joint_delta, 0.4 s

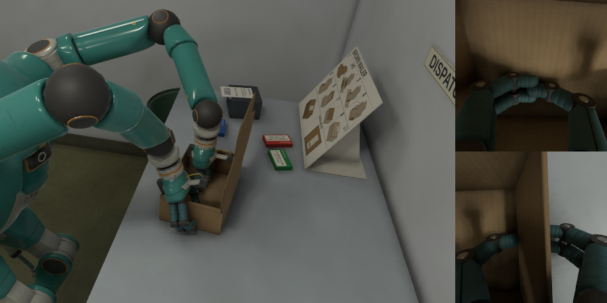R joints 157 38 -130 110 89 -48 -162, 539 -57 812, 41 -9 -91, -17 -99 3, 27, tips 0 -24 128, 12 20 129, -12 20 129. L joints 138 51 -113 94 -68 63 -38, 543 91 797, 1 -1 -100, -17 -99 1, 0, tips 0 4 125, 12 0 126, -12 0 126. Torso joints 337. Base. Camera 579 -760 1537, 2 81 -58, 99 6 12

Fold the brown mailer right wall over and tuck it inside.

R486509514533407464580480t500510498i500493499m500494499 L490496496498497492500501t500492495i500506498m500507498 B500500500
